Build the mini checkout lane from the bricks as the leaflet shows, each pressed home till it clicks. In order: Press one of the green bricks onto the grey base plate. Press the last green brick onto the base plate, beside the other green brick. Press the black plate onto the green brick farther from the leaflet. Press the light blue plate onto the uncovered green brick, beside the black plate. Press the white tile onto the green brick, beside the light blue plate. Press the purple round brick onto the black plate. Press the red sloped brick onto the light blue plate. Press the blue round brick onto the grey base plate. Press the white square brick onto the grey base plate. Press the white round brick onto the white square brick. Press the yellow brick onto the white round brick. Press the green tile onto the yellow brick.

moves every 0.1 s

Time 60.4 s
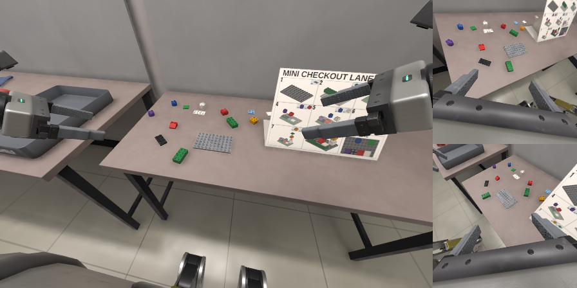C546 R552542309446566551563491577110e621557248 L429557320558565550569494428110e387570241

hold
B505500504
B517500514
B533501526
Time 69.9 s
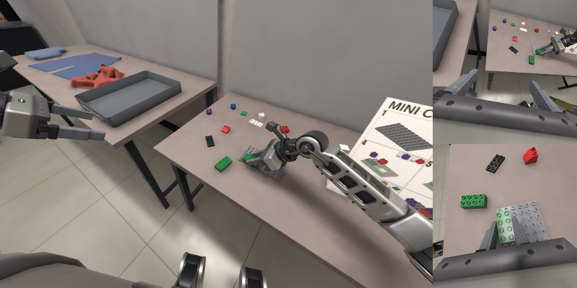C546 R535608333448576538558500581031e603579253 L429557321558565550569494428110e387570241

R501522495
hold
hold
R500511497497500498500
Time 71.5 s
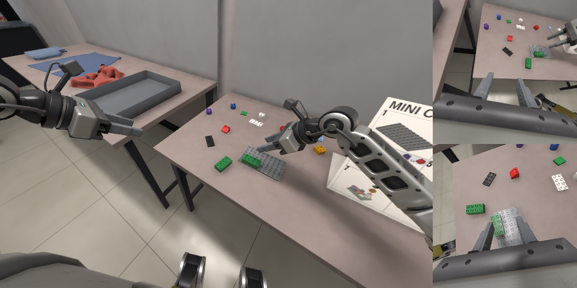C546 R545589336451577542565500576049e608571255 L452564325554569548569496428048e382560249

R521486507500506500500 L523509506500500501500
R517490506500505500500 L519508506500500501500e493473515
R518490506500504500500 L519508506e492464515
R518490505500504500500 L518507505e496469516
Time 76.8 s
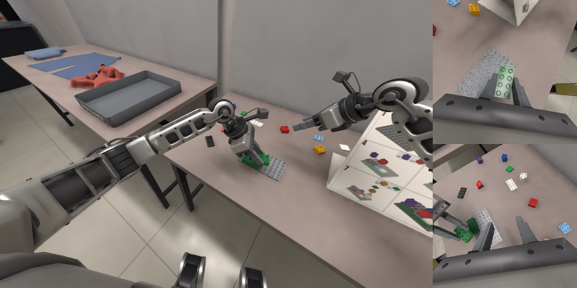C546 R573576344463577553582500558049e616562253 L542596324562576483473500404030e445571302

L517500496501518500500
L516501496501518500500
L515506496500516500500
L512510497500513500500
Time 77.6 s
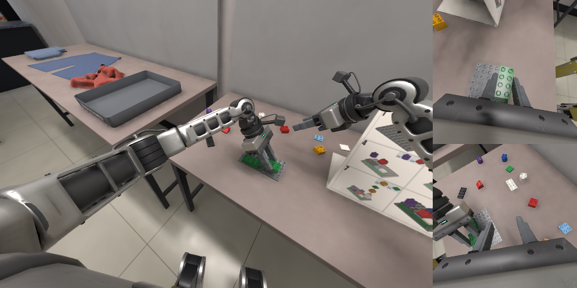C546 R573576344463577553582500558049e616562253 L551602322553577463442500419030e461566304

hold
hold
hold
L499501499499499500500
L499502499
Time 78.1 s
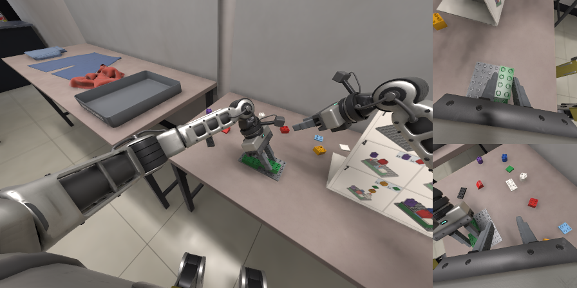C546 R573576344463576553582500558049e616562253 L550602322553576463443500418030e461567304

L499503499
L500503499
L500507500
L499510500
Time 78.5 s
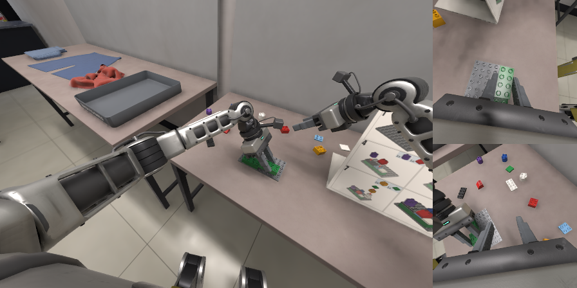C546 R573576344463576553582500558049e616562253 L550605322553576463443500418030e461567303

L499509500
L499507501
L500505501
L500504500
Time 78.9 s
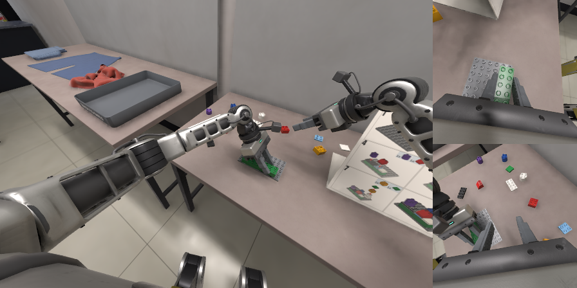C546 R573576344463577553582500558049e616562253 L550607322553576463443500418030e461568303

L499507499501500501500
L498513498501500502500
L497520497500500503500
L496525496500500505500
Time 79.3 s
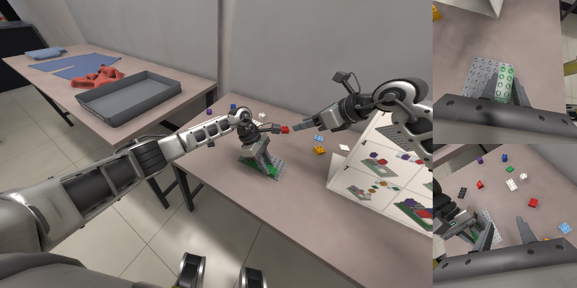C546 R573576344463576553582500558049e616563253 L550609322553577464443501418031e461569303

L496524496
hold
hold
L498511498500500502500
L499502499499500501518
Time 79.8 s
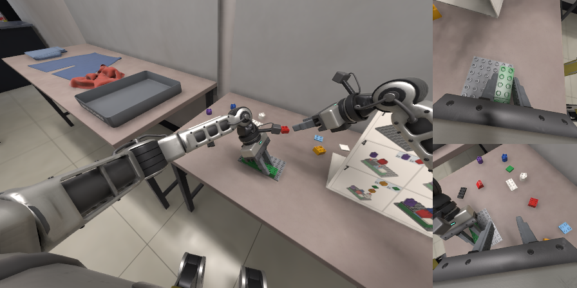C546 R573576344463576553582500558049e616563253 L550609322553577464443500418032e461569303

L500499500499500500500
hold
hold
R500499500 L500498500
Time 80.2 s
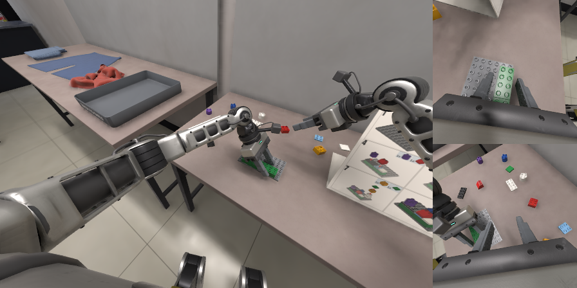C546 R573576344463576553582500558049e616562253 L550608322553576463443500418048e461569302

R500494500 L500492500
R497487501500501500500 L499484499
R486484504500502500500 L494474495e492497503
R474486506499504500500e486500521 L488468490e484499503
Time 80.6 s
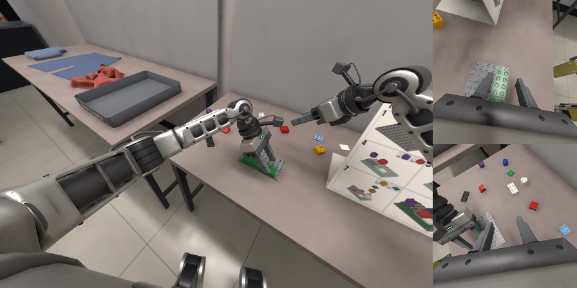C546 R568571345464577553583500556049e615561256 L548600320553577463443500418048e459568303

R461495509499506499500 L477471480
R453506512499507499500 L468477470
R450511513499507500500 L463484466
R450514512499507500500 L462488464
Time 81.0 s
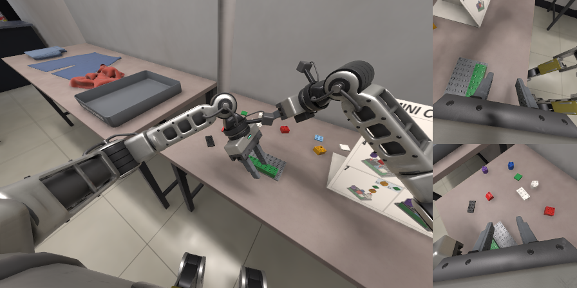C546 R548573351470578555588500547049e604563267 L534590307553577464443501418048e443569303

R451515512499507499500 L462490463
R452517512499507499500 L461492463
R452519511499507500500 L461495463
R452521511499506500500 L461498463
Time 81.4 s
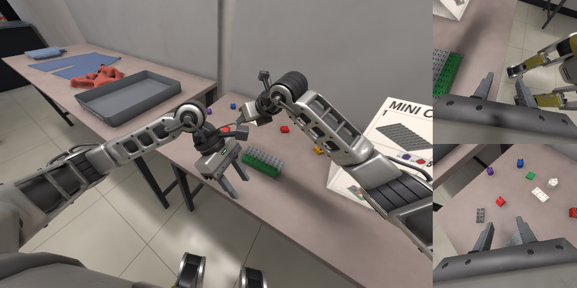C546 R526581356477579556593500537049e588566277 L517587291553577464443501418048e425571297

R453522511499506500500 L461501463
R455523511499507499500 L463504464
R455525510499507499500 L471504472
R456527510499506500500e465491511 L481504482
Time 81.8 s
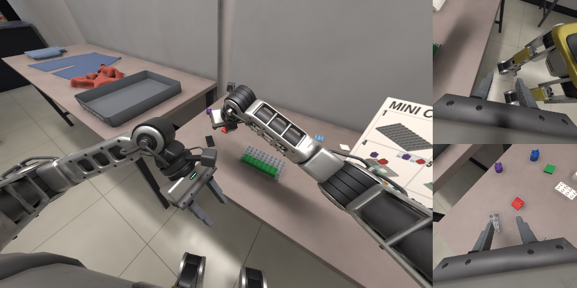C546 R506592361484581557596500528049e569567283 L503588277553577464443500418048e408570287

R464530509499505500500e473486511 L491503492
R473529507500504500500e478488508
R485523504e487494504
R495515502e496498501 L500500500
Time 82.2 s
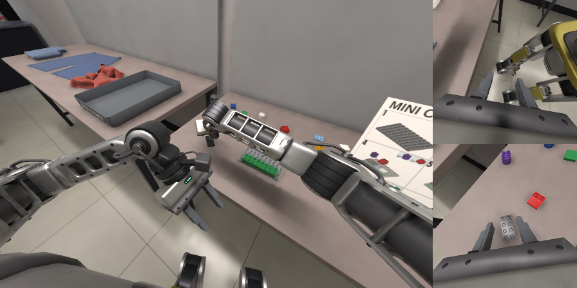C546 R496602363487581557597500523049e559562287 L501588276553576463443500418048e405570285

R500508500e500499501
hold
hold
R500504500
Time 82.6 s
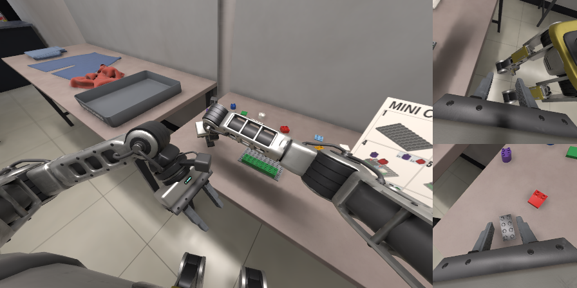C546 R496604363486581557597500523049e560561287 L501589276553576463443500418048e405570285

R500509500
R500513499
R500515500
R500513500
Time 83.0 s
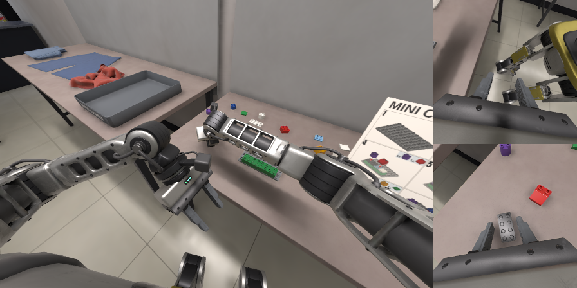C546 R496610363486581557597500523049e559563286 L501589276553577463443500418048e405570285

R500509500
hold
hold
R500500500500500500460
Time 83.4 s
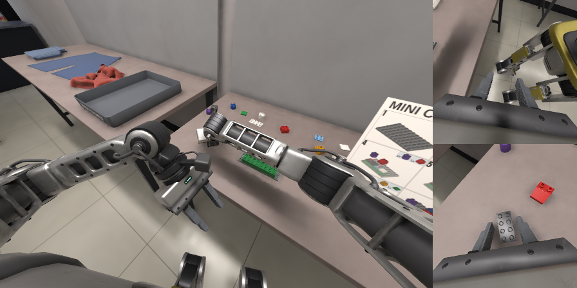C546 R496611363486581557597500523049e558564285 L501589276553576463443500418048e405570285

R500500500500500500460
R500500500500500500460
R500500500500500500490
R500499500500500500490
R501494499500500500490
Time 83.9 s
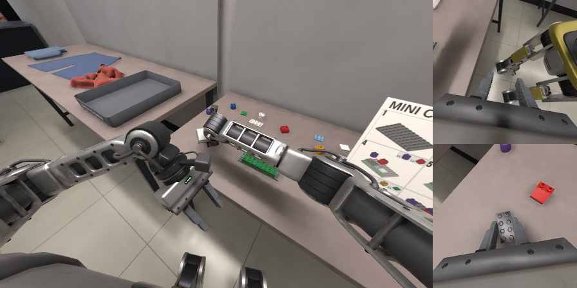C546 R496611363486581557597500523031e558564285 L501589276553576463443500418048e405570285

R502487497500499500500
R506478491500495500500
R511472484500491500500
R516470475499487500500
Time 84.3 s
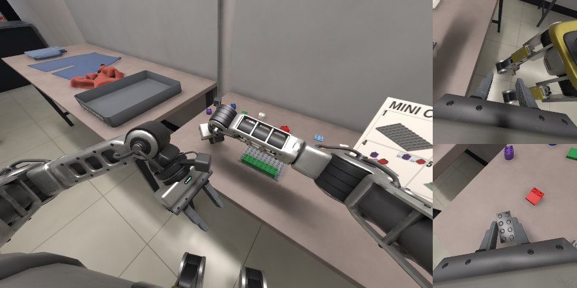C546 R500599356479581555594500535031e571562285 L501589276553576463443500418048e405570285

R520471469499483500500
R522474466500481500500
R522476465500481500500
R522478464499481500500
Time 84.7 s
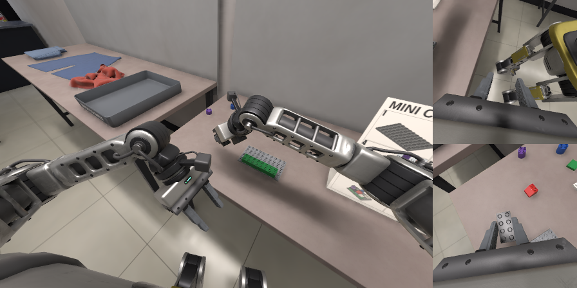C546 R509589343466581549582500557031e586560281 L501589276553576463443500418048e405570285

R522480464499481500500
R523482464499481500500
R523483464500481500500
R523485464500480500500
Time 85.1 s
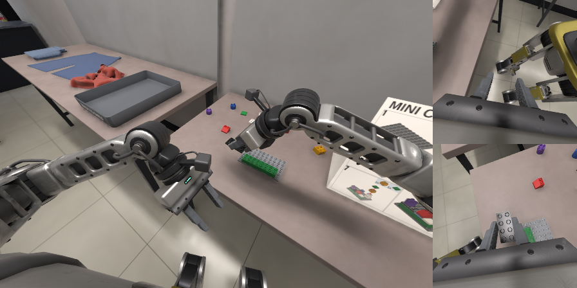C546 R519581327454581537562499578031e603556273 L501589276553576463443500418048e405570285

R522487464499480500500
R521490465499482500500
R520492468500483500500
R515495477500487500500
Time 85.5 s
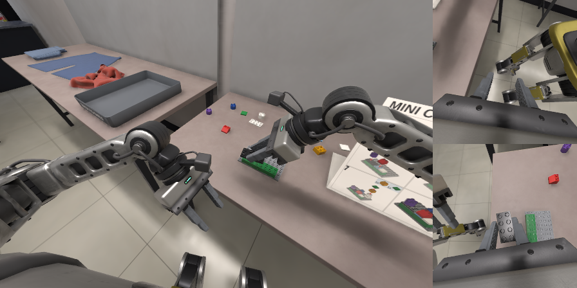C546 R528577312446581524540499592031e615553262 L501589276553576463443500418048e405570285

R509498486499492500500
R504500493
hold
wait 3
B501500499
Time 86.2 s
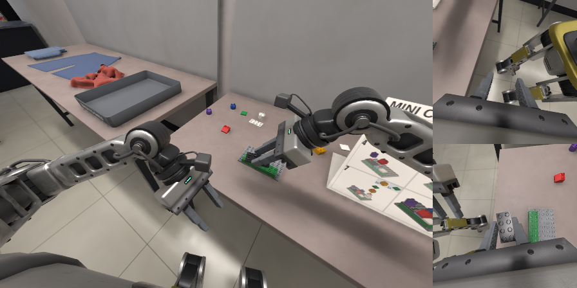C546 R529577310445581521535500593031e617552259 L501589276553577463443500418048e405570285

B503500493
B506500482
B511500469
R501500500 B515499456
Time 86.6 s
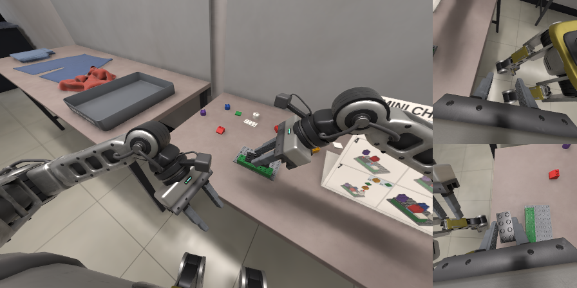C546 R529577310445581521536500593031e617552259 L501589276553577463443500418048e405570285

B519499446
R501500500 L501500500 B522499438
R501500500 B524499432
L501500500500501500500 B525498428
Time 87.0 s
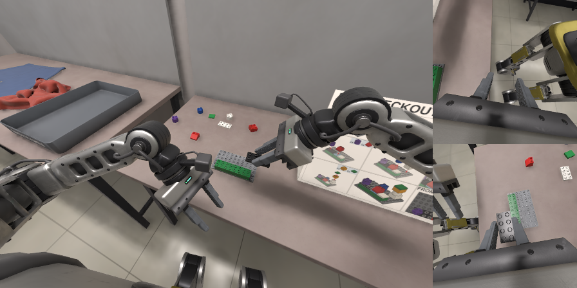C546 R530577309445581521536500593031e619552257 L502589276553576463443500418048e408570289

B525498426
L500500500 B525498427
B524498431
B522499437
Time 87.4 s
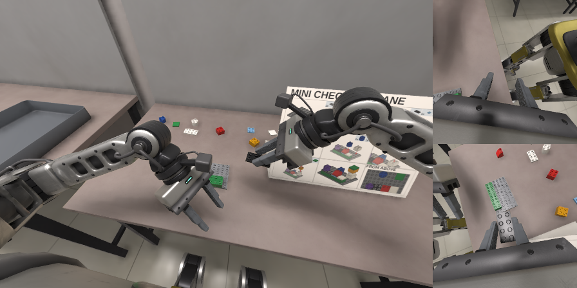C546 R530577309445581521536500593031e617552259 L502589276553576463442500418048e405570285

B519499444
B516499454
B512499466
R499500500 B507500478
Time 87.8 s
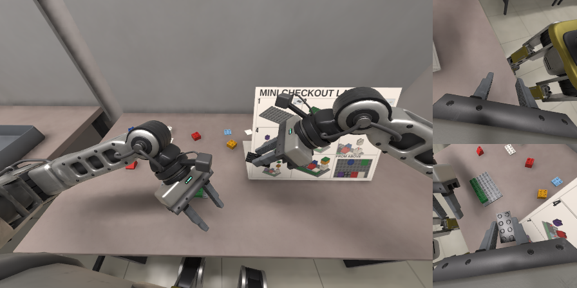C546 R530577309445581521535500593031e617552259 L501589276552576463442500418048e405570285

L499500499500499500500 B503500490
R499500500
hold
hold
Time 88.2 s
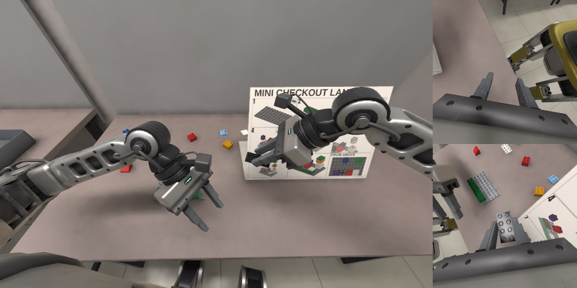C546 R530577310445581521535500593031e617552259 L501589276553577463443500418048e405570285

hold
R500495500 L500497508500498500500
R498490498 L500494518500496500500
R493487493500499500500 L499492533500493500500
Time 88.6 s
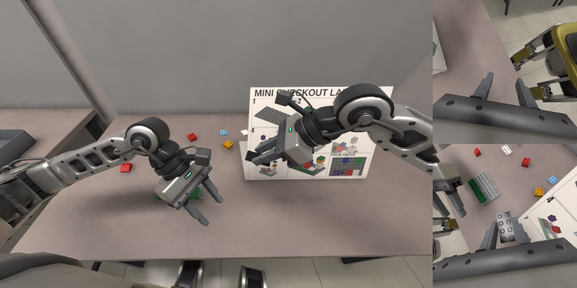C546 R529575309445581521536500593031e617551260 L501587280554577465446500416048e405569286

R486487488500497500500 L499490545500491500500
R476492480500495500500 L499490552500489500500
R467499473500494500500 L499492555500488500500
R461506471500493500500 L499495555500488500500
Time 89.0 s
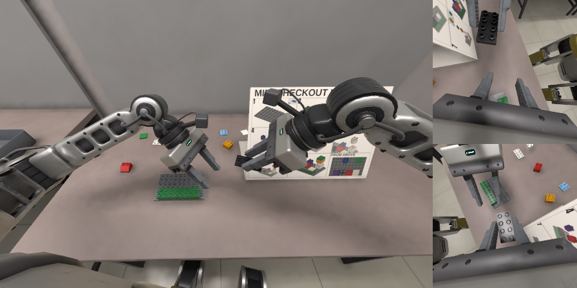C546 R519571301444581517529500596031e613551265 L501583302559576473460499409048e406566289

R457512473500492500500 L499498555501488500500
R454516478500492501500 L498500556501488500500
R452519484500492501500 L498502556501488500500
R452521493500492500500 L498505555500488500500
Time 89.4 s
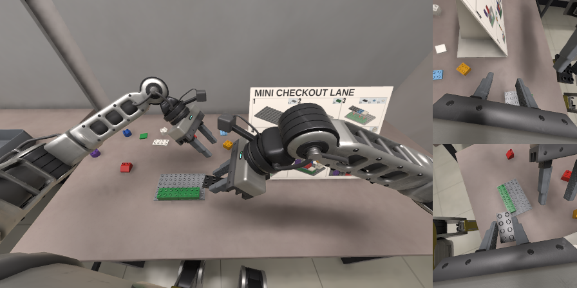C546 R499578291442581510518500598031e598557276 L500583327563576485477500403048e411564294

R453521500500492500500 L498507555500488500500
R454523507500493500500 L499510554501489500500
R455524512500493500500 L499512549501490500500
R458525515500493501500 L499510537501492500500
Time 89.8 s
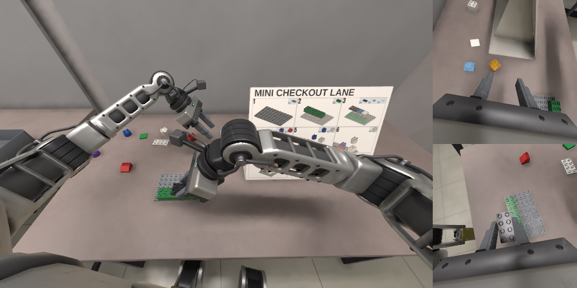C546 R478588293442581503506500600031e579562283 L499587350564576495493499400048e418563300

R463526517500494501500 L499507523501494500500
R472526515501496500500 L500504511
R481523511501497500500
R490517506
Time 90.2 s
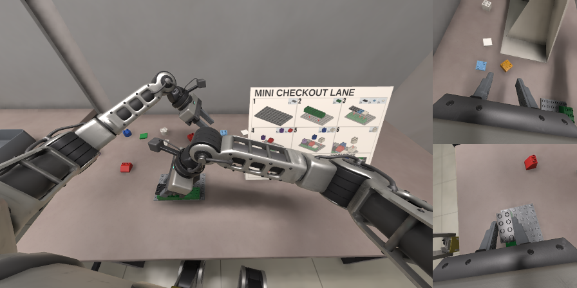C546 R465599299442581499498500600031e567565284 L499589356565576499498500400048e421562301

R497511503
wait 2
R500500500
hold
R500501500
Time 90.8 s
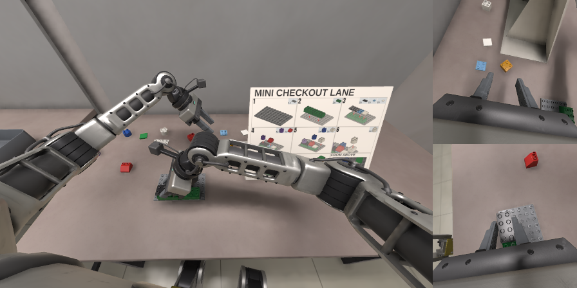C546 R464602300441581499498500600031e566566284 L499589356565576499498500400048e421562301

R500503500
R501506499
R501506499
R501504500
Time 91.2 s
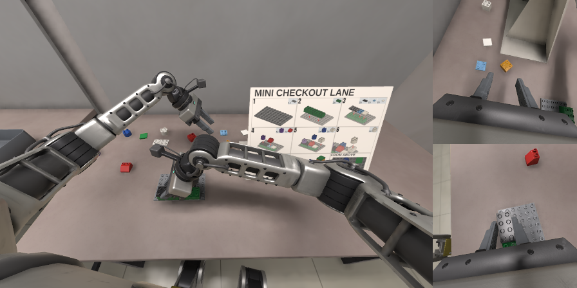C546 R464604300441581499498500600031e566567283 L499589356565576499498500400048e421562301

R501507500499500499500
R502513499499500498500
R503520498499500497500
R504524497498500495500
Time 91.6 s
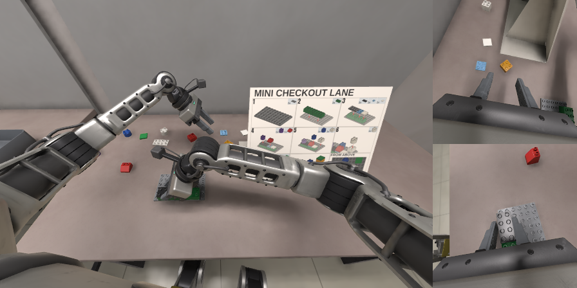C546 R464605300441580499498500600032e566568283 L499589356565576499498500400048e421562301

R504522497498500495500
R504519497
hold
hold
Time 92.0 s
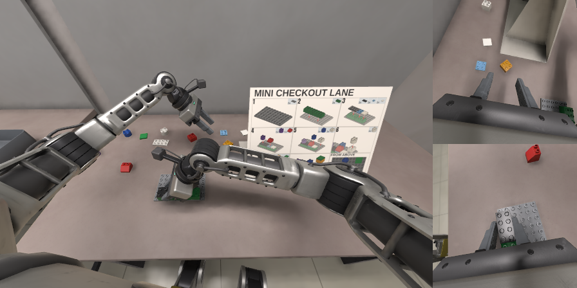C546 R464607300441581499498500600031e566568283 L499589356565576499498500400048e421563301

R502509499499500498500
R500501500499500499517
R500499500499500500500
hold
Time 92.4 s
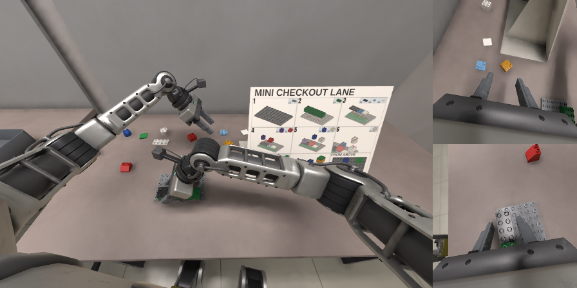C546 R465606299441581499498500600048e567568282 L499589356565576499498500400048e421562301

hold
R500499500 L501500501
R500494500 L505502508500499500500
R501487500 L512505517500498499500
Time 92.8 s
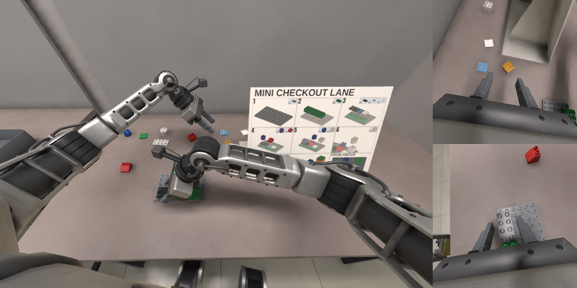C546 R465604299441581498498500600048e567568283 L501589359565576500499500400048e422562302

R506478500 L520511528500497497500
R514472498 L526517536500496496500
R526473496 L526524534500496497500
R538478495 L521527528501497498500
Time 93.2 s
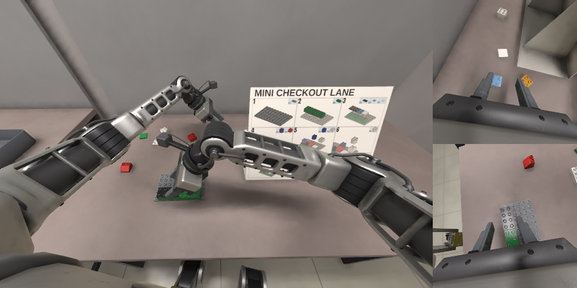C546 R473593298441581499498500600048e573563284 L511598372568573502504499400048e438561307

R547483494 L512523516501498498500
R551487493 L504516506
R552491492 L500509502
R552494492
